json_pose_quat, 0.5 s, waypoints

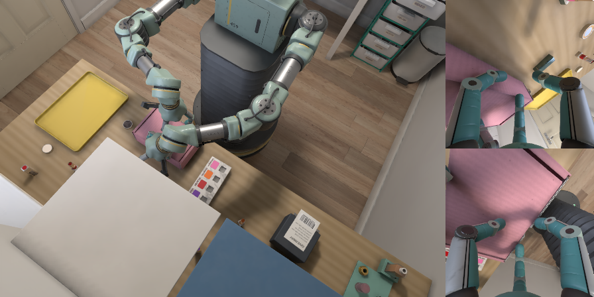R 515 -24 87, -7 0 -100, -100 0 7, 57, tips 0 -36 146, 32 19 146, -32 18 147. L 663 -33 74, 12 -47 -87, 96 -17 22, 50, tips 0 33 146, 28 -17 146, -28 -17 146. Base. Camera 872 332 1035, -35 -15 -92, -54 84 7
{"right": {"position": [0.515, -0.024, 0.087], "rotation": [0.028, 0.706, -0.708, -0.025], "gripper": 0.057, "thumb": [0.000, -0.036, 0.146], "index": [0.032, 0.019, 0.146], "middle": [-0.032, 0.018, 0.147]}, "left": {"position": [0.663, -0.033, 0.074], "rotation": [0.229, 0.756, 0.604, -0.104], "gripper": 0.050, "thumb": [0.000, 0.033, 0.146], "index": [0.028, -0.017, 0.146], "middle": [-0.028, -0.017, 0.146]}, "base": [0.000, 0.000, 0.000]}

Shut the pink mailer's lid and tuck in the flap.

{"right": {"position": [0.514, -0.024, 0.103], "rotation": [0.028, 0.707, -0.706, -0.026], "gripper": 0.036, "thumb": [0.000, -0.026, 0.147], "index": [0.022, 0.012, 0.146], "middle": [-0.022, 0.012, 0.147]}, "left": {"position": [0.666, -0.033, 0.090], "rotation": [0.229, 0.757, 0.604, -0.104], "gripper": 0.038, "thumb": [0.000, 0.026, 0.146], "index": [0.023, -0.013, 0.146], "middle": [-0.023, -0.014, 0.146]}}
